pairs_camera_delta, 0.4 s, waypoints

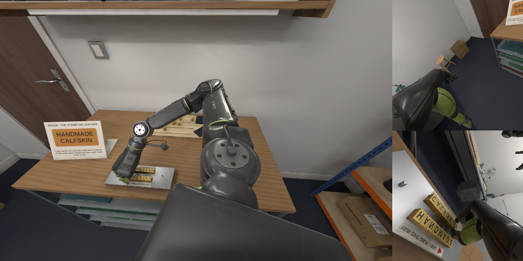R -290 195 547, -47 64 61, -8 66 -75, 7, tips 15 30 124, 16 59 126, 6 45 63, -10 43 56, -22 42 51. L -429 359 -81, 0 74 67, 94 23 -25, 96, tips 15 12 123, 21 -106 124, 4 -106 125, -13 -107 122, -28 -104 102. Base. Head -70 42. Camera 555, 0 -74 -67

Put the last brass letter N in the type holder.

R: position x=+1 y=-8 z=-10 rotation rx=+0.0 ry=+0.4 rz=+0.2 grip=+17 thumb thumb_x=+0 thumb_y=-12 thumb_z=+0 index index_x=-1 index_y=+13 index_z=+0 middle middle_x=+0 middle_y=-2 middle_z=+4 ring ring_x=+0 ring_y=-1 ring_z=+4 little little_x=+0 little_y=-1 little_z=+3 | L: position x=-1 y=+0 z=+0 rotation rx=+0.1 ry=+0.1 rz=-0.1 | base forward=+0 left=+0 turn_left=+0.0
